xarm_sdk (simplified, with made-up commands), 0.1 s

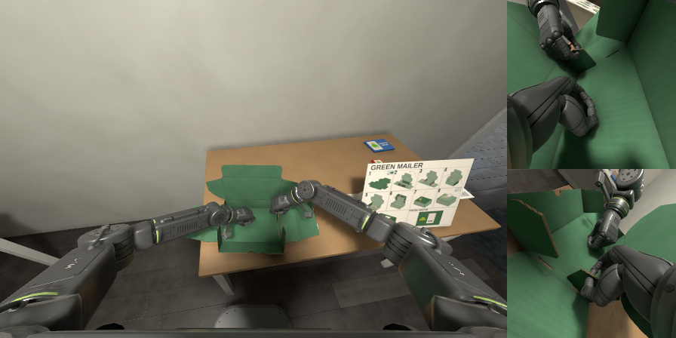R 487 -102 48, 9 0 -100, -1 100 0, 0, tips 16 29 89, 16 41 91, 6 38 52, -9 36 47, -18 35 43. L 464 23 -1, 5 -14 -99, -42 89 -15, 0, tips 14 -35 89, 16 -42 90, 5 -38 53, -9 -36 47, -18 -35 43. Base. Head 0 47. Camera 127 0 711, 68 0 -73, 0 -100 0
right.set_servo_cartesian([487.3, -102.4, 47.9, 179.9, 5.1, -179.7])
right.set_gripper_position(0)
right.move_thumb(16.3, 29.4, 89.1)
right.move_index(16.3, 41.4, 90.6)
right.move_middle(5.6, 38.0, 52.5)
right.move_ring(-8.9, 35.8, 47.1)
right.move_little(-18.2, 35.0, 42.8)
left.set_servo_cartesian([463.9, 23.1, -0.8, -171.5, -0.5, -154.8])
left.set_gripper_position(0)
left.move_thumb(14.4, -34.6, 88.5)
left.move_index(16.3, -42.1, 90.2)
left.move_middle(5.4, -37.7, 52.6)
left.move_ring(-8.9, -35.7, 46.8)
left.move_little(-18.5, -35.4, 42.7)
base.move(0.0, 0.0, 0.0)
head.move(0.1, 47.0)

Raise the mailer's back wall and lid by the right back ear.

right.set_servo_cartesian([488.7, -103.1, 38.7, 180.1, 4.9, -179.4])
right.move_thumb(18.4, 50.9, 76.6)
right.move_index(21.1, 22.8, 74.8)
right.move_middle(5.6, 38.1, 52.4)
right.move_ring(-9.0, 36.0, 46.8)
right.move_little(-17.6, 34.2, 43.3)
left.set_servo_cartesian([467.2, 26.8, 45.0, -164.6, -8.0, -151.8])
left.set_gripper_position(81)
left.move_thumb(14.4, -12.6, 103.5)
left.move_index(12.3, -66.1, 105.2)
left.move_middle(5.4, -36.7, 58.6)
left.move_ring(-7.9, -33.7, 53.8)
left.move_little(-17.5, -33.4, 47.7)
base.move(0.0, 0.1, 0.0)
